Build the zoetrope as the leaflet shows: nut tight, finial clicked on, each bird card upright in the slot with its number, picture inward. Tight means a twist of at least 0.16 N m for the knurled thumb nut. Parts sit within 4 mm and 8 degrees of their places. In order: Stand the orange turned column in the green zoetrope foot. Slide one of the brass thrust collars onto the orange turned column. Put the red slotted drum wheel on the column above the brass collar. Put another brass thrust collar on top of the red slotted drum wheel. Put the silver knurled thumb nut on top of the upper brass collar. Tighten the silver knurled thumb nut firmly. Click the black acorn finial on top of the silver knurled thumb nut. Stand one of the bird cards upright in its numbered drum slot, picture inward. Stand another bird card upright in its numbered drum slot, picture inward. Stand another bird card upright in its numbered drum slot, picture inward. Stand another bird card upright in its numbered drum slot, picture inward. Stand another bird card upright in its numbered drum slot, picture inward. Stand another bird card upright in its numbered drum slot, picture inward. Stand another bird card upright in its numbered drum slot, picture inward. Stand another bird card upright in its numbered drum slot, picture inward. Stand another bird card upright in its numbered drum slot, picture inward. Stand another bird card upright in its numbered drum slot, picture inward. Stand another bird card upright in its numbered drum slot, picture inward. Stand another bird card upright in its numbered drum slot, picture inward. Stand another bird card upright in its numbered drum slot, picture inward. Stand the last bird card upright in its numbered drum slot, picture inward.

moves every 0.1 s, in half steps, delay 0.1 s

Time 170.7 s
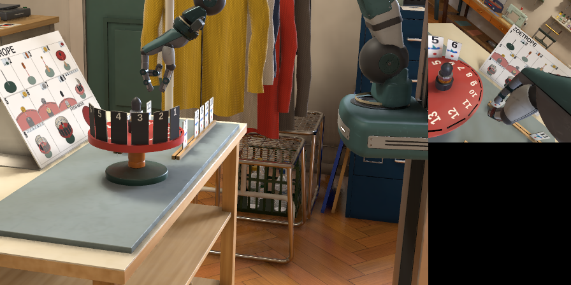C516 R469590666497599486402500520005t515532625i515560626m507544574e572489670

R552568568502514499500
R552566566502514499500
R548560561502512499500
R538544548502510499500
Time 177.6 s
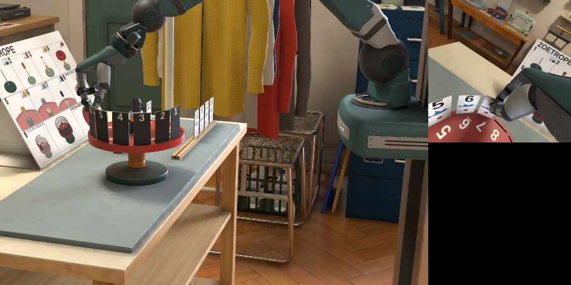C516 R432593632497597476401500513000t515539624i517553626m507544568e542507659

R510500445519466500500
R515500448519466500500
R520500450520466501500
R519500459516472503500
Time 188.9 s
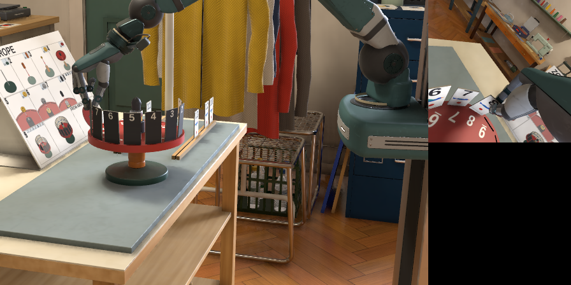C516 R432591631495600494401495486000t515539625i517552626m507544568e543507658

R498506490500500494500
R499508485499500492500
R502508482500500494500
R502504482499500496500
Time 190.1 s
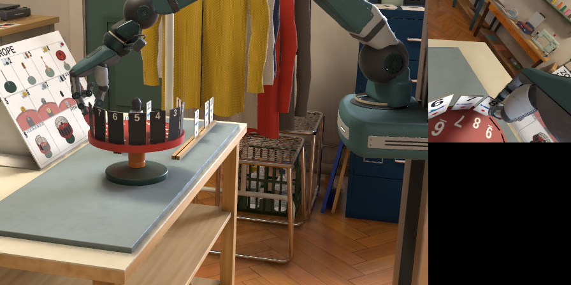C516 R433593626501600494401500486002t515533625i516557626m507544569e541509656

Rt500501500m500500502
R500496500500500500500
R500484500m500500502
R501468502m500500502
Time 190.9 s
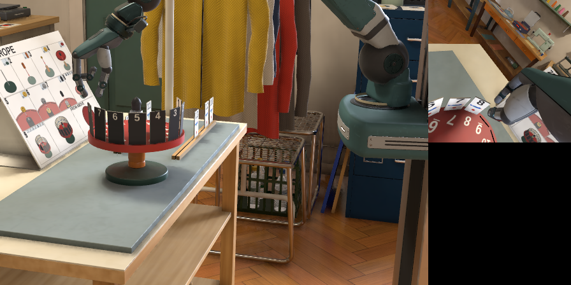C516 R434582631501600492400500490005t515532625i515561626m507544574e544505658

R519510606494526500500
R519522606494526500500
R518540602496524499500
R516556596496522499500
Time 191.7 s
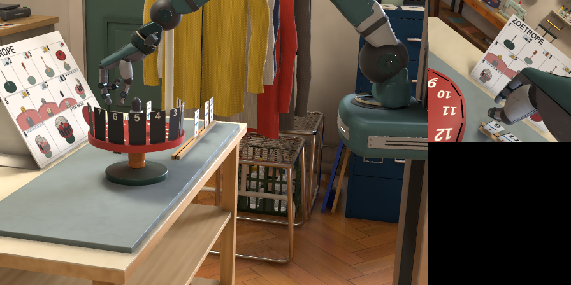C516 R441600671496599485403500525005t515532625i515561626m507544574e547502672

R512548562498514501500
R509528542498510501500
R504512524
R502504510500502500500
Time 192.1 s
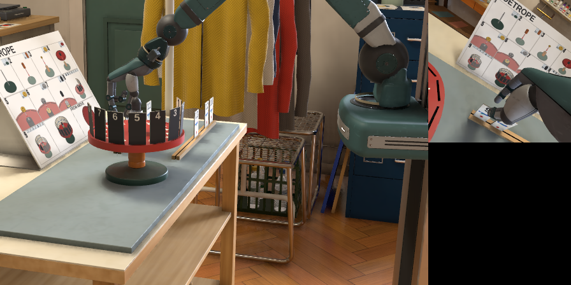C516 R443607679494598483405500532005t515532625i515561626m507544574e545504675

hold
hold
R500514500
R500528500
R500536500
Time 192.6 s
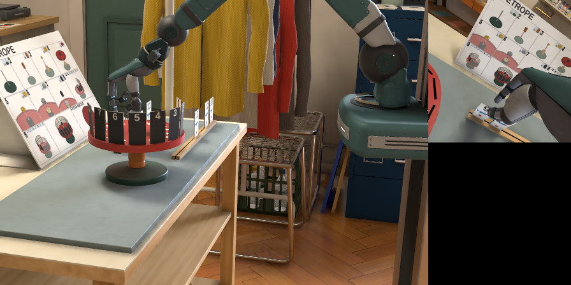C516 R443609680494598483405500533005t515532625i515561626m507544574e544505675

R500532500t500506500i501494500
R500522500
R498510501i501494500
Rt500505500i501494500
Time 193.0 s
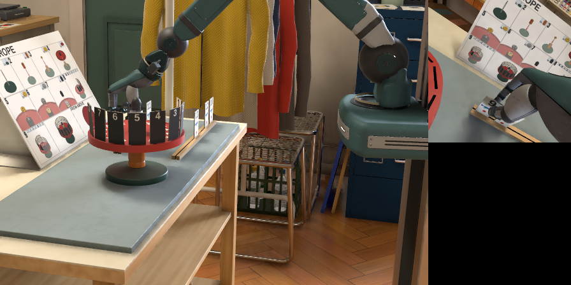C516 R443615680494598483405500533000t515536625i516557626m507544574e542507676

Rt500505500i501495500
Rt499503499i500496499
Rt500504498i500495498m500500499
Rm500500497
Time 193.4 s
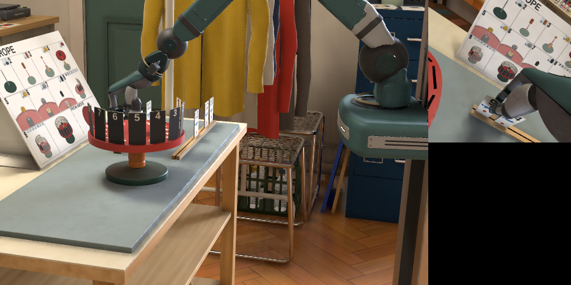C516 R443615680494598484405500533000t515539625i517554626m507544574e541507676

Rt501506498i501494498
R500498500m500500497
R500488500
R502472499
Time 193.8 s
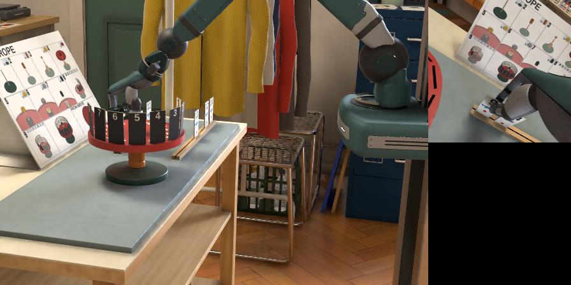C516 R443615680494598484405500533000t515540624i516553626m507544571e541507676

R500446494
R496426482498498501500m500500498
R490416461499496503500
R488420443498494505500
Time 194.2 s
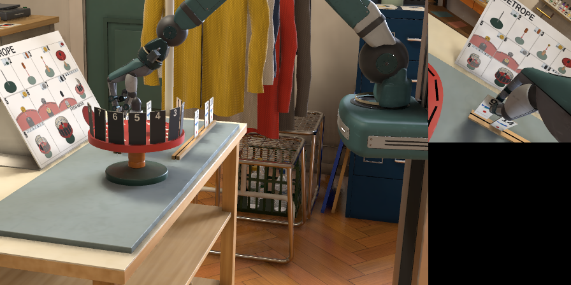C516 R443605678494598483405500532000t515540624i516553626m507544569e546503675

R483424430496494506500
R480432422494492506500
R479454412494492506500
R478478404493492509500
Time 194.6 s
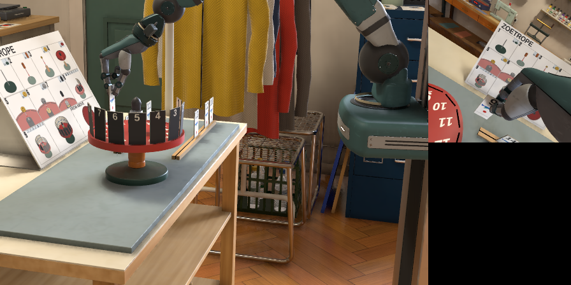C516 R439589665491598480404497528000t515540624i516553626m507544568e551499670

R477498402493490509500
R479506407492492507500
R484506427493494505500
R489504451495496504500
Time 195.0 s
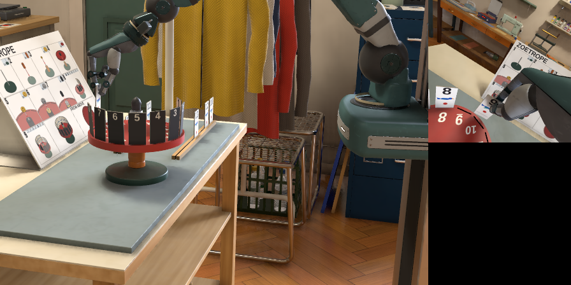C516 R434587644487596474403493522000t515540624i516553626m507544568e548502663

R496502476
hold
hold
hold
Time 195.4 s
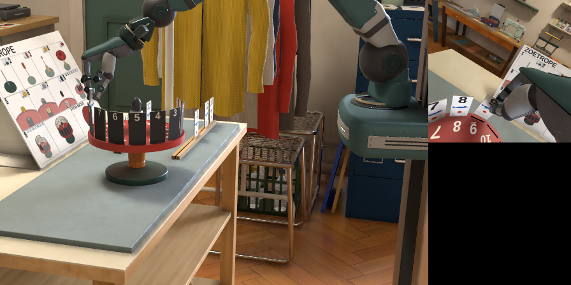C516 R433588640486595473402491520000t515540624i516553626m507544568e547502662

hold
R501506497499500496500
R502510495500500494500
R503512497500500494500
R502512499
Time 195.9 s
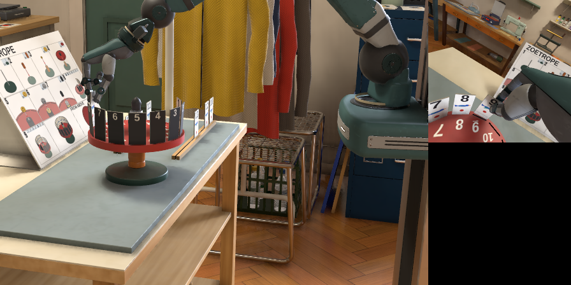C516 R433589639489596473402495521000t515540624i516553626m507544568e546503662

R501512502
R501510502
R501506502
hold
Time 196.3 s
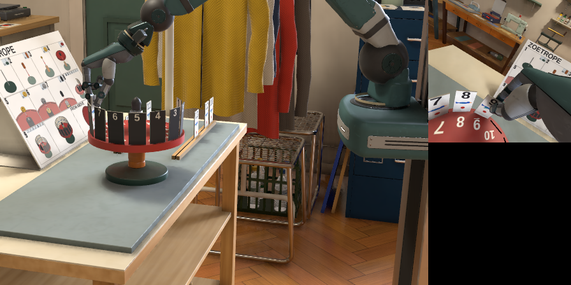C516 R433591639489596473402495521000t515540624i516553626m507544568e546503662

hold
hold
R496504495499500496500
R494508489500500494500
R491510482504494492500
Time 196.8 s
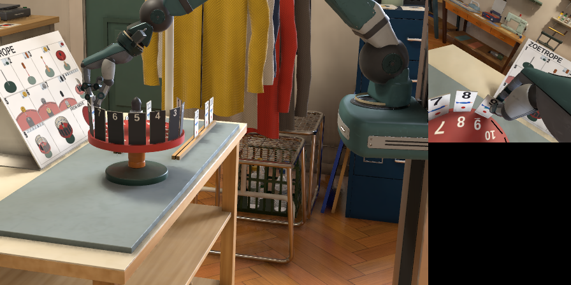C516 R433592639491596472402497521000t515540624i516553626m507544568e545504662

R492506473508486493500
R495502463515478495500
R497502456518470498500
R503500454521468499500
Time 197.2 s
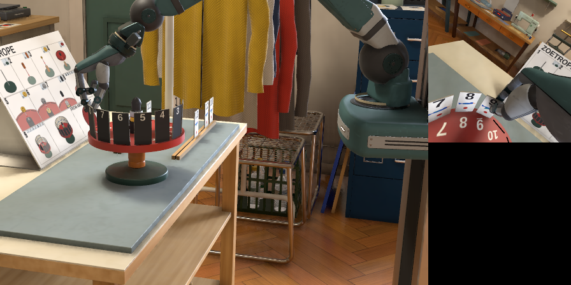C516 R432593632498598481400500506000t515540624i516553626m507544568e542508659

R506500453519466500500
R511502454520466501500
R513502453518466502500
R518502455518466504500
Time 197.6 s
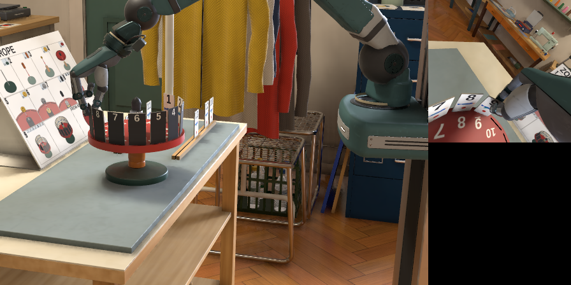C516 R433593624501600493401500485000t515540624i516553626m507544568e541509656

R523502458518466504500
R526500461517466507500
R529502462517468507500
R527502469515472505500
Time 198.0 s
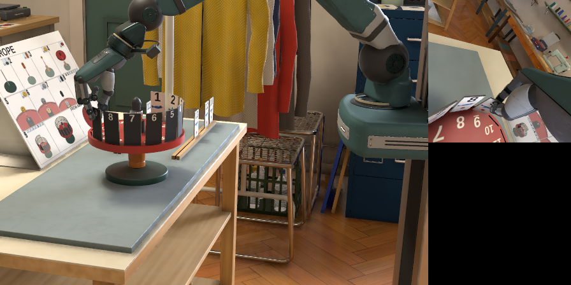C516 R438593616497600506408500462000t514540624i516553626m507544568e543508652

R522502477510478505500t502504499i501496499
R513500489505488502500t501501500i500499500
R505498496t500499500i500501500
R499498498500500500500t500497500i499503500
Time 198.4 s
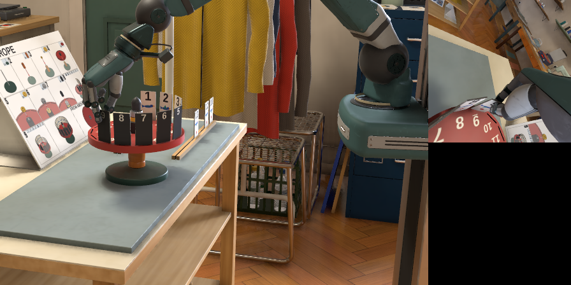C516 R441593613493599513413500450000t514539624i516554626m507544568e545506651

Rt500495500i499505500
R500500500t501493500i499508499m500500503
Rt501496500i499505499m500499503
Rm500499504
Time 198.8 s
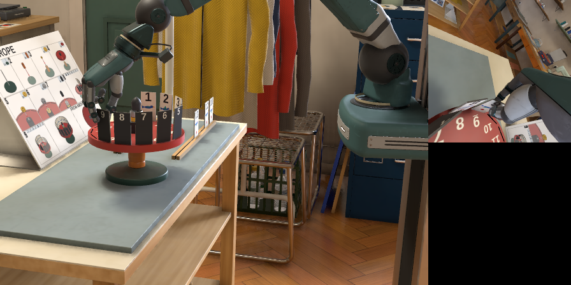C516 R441593613493599513413500450004t515533624i516560625m507544570e545506651

Ri500501500m500500503
R500496500
R500484500m499501502
R501468504
